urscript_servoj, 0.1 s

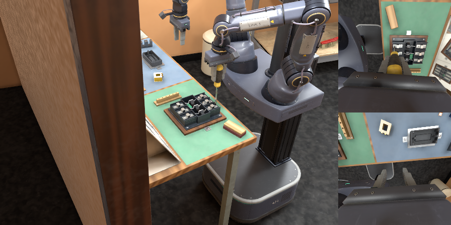R joints -46 -3 -48 114 -23 69 7, 339 -290 1028, 0 0 -100, 0 -100 0, 45. L joints -22 16 9 102 -20 74 124, 383 94 1060, 0 0 -100, 100 -7 0, 29. Torso joints 499. Base. Camera 1146 1092 1915, -36 -67 -64, -88 48 0
servoj([-0.8072, -0.0439, -0.8341, 1.9894, -0.4093, 1.2020, 0.1224]) # right
rq_move(150) # right
servoj([-0.3851, 0.2765, 0.1530, 1.7730, -0.3575, 1.2978, 2.1726]) # left
rq_move(188) # left
set_torso([0.499])
set_base([0.000, 0.000, 0.0000])

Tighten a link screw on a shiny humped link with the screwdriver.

servoj([-0.8074, -0.0437, -0.8338, 1.9883, -0.4090, 1.2033, 0.1225]) # right
servoj([-0.3340, 0.2793, 0.2088, 1.7819, -0.3733, 1.2926, 1.7313]) # left
rq_move(254) # left
set_base([0.000, 0.000, -0.0001])
